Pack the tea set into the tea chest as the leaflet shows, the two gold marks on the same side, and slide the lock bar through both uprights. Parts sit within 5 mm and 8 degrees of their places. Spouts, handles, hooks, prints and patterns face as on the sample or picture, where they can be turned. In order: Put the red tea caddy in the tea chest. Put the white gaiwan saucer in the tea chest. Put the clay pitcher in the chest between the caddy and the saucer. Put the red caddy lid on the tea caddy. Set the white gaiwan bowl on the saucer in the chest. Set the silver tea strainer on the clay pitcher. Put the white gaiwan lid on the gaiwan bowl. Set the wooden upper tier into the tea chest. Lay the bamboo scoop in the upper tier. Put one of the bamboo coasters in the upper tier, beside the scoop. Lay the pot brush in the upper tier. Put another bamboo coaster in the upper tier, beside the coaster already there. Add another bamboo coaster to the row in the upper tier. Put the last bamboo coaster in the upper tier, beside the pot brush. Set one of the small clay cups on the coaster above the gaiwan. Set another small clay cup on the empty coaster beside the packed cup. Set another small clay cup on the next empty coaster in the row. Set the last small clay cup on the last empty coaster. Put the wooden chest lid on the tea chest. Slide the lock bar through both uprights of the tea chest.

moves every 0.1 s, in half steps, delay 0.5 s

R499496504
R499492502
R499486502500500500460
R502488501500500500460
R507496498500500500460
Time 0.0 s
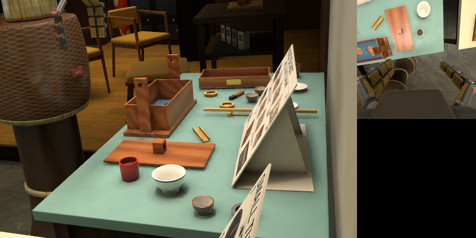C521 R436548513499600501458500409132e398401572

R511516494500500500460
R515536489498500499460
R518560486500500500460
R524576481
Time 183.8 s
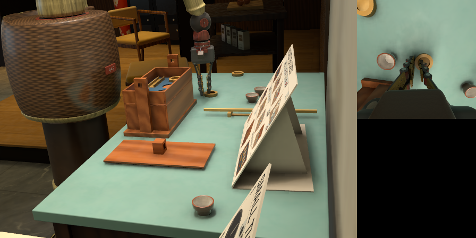C521 R517631659500600500600500491010e479464646

R496496499
hold
hold
hold
R498496499
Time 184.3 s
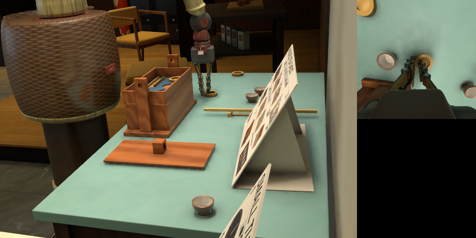C521 R517631659500600500600500491009e479464646

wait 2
R498488499
R498476495501498498500
R499462487501496498500
R497452473500492500500
R500444455500486500500
R500442438500480500500
R502436423500474500500
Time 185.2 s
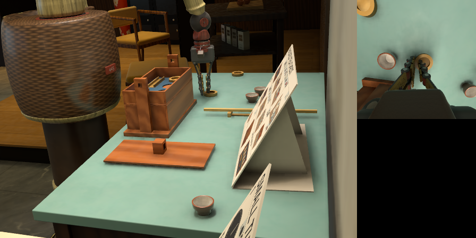C521 R517629659500600500600500491009e479464646

R503430415498472499500
R502426411498470499500
R500426410497470501500
R500426410497470501500
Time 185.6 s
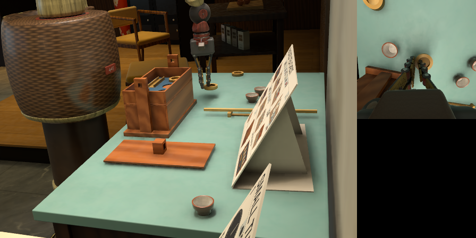C521 R517620653500600501600500499009e477456642

R498428409497468501500
R482432412497466501500
R465438418498464499500
R443448431498462499500
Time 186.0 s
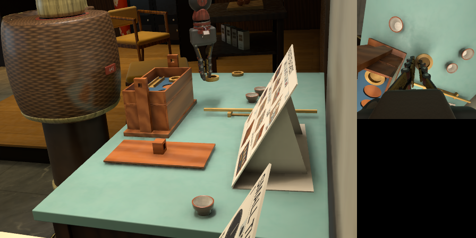C521 R518607636501600501598499519009e474444630

R426460442497462501500e452466469
R411474457497462501500e448474478
R403486469499464502500
R405494481499468502500
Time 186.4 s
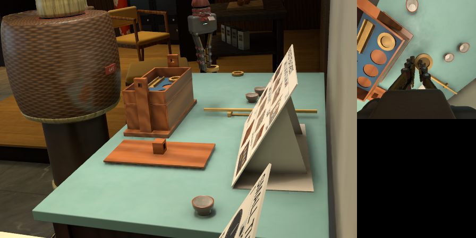C521 R516593618500600501591499541009e468432618

R413500488499472502500
R427502494497478501500
R441504497497484501500
R460502498500490500500
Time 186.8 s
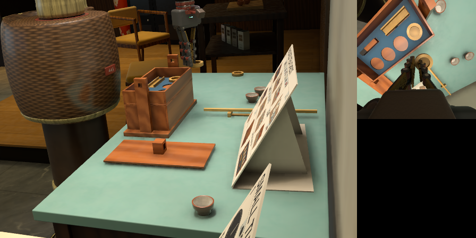C521 R501586608501600501577499563009e456423611

R472500500502494501500
R487498499
hold
R496498499499500502500
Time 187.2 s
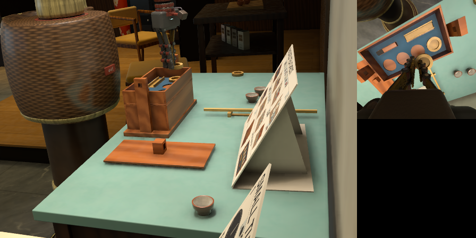C521 R485586605500600500565500576009e448420610

hold
hold
hold
hold
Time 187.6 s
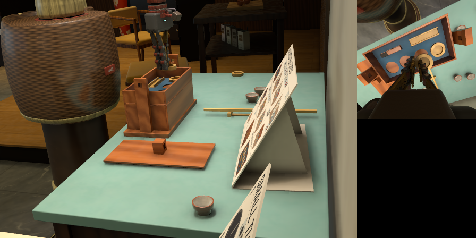C521 R481587606500600501562499579009e446419609

hold
R498504499
R498514499
R498532499
R499544497
R499550497
R498544499499500497500
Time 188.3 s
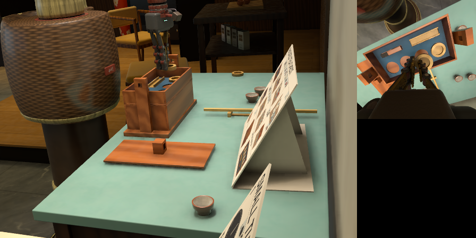C521 R481587605499600500562500579009e446419610

R496534500
R496522499
R496516499
R498512499
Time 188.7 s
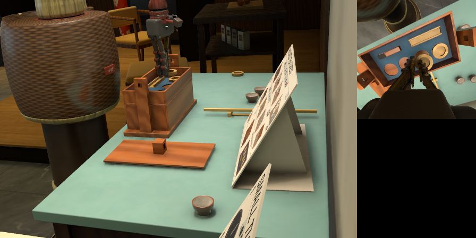C521 R481593605499600500562500579009e451424609

R498506499
hold
R498498499
hold
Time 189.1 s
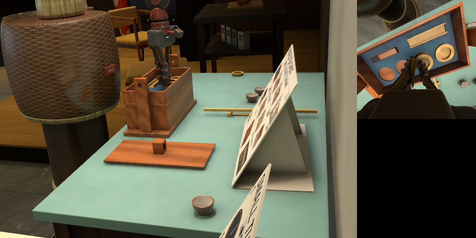C521 R481601605500600500562500579009e456430609

R498498499500500500510
hold
hold
hold
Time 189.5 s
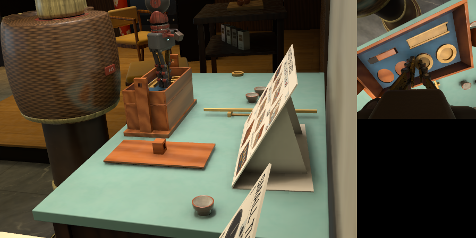C521 R481603605500600500562500579009e457432608

hold
hold
R496496499
R496488499
